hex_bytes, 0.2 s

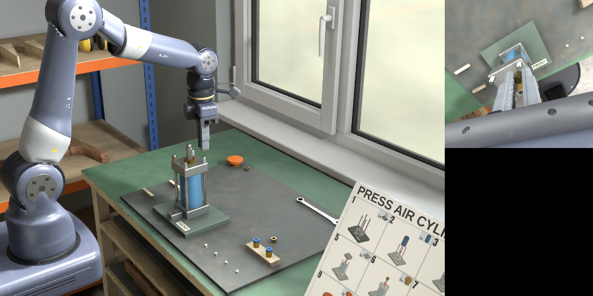R -60 593 1376, 0 100 0, 36 0 -93, 12. Base. Camera 826, -1 40 92, 100 2 0

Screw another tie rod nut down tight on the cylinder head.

7F7805863800800800FFF800800800
